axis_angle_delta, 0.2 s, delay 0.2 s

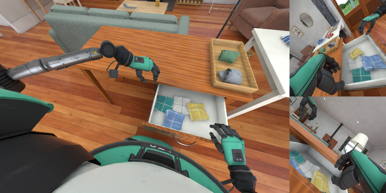R 273 -249 801, 69 16 -71, 69 18 70, 24, tips 15 27 124, 21 66 125, 4 66 125, -13 67 122, -28 68 109. L 418 86 901, 7 -23 -97, -29 93 -24, 32, tips 15 -23 124, 21 -70 126, 4 -70 125, -12 -71 122, -28 -73 109. Base. Head 15 54. Camera 122 19 1277, 46 15 -87, 26 -97 -3

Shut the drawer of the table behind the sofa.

right position: -7.4 -1.0 -2.9; rotation: 0.07 -0.89 -0.45 2.9; thumb: 0.0 0.0 0.0; middle: 0.0 0.1 0.1; ring: 0.0 0.0 0.0; little: 0.0 0.0 0.0
left position: 0.5 0.9 0.2; rotation: -0.40 -0.08 0.91 1.6; gripper: 3.2; thumb: 0.0 0.0 0.0; index: 0.0 0.0 0.0; middle: 0.0 0.0 0.0; ring: 0.0 0.0 0.0; little: 0.0 0.0 0.0
base: 0.0 0.0 0.0
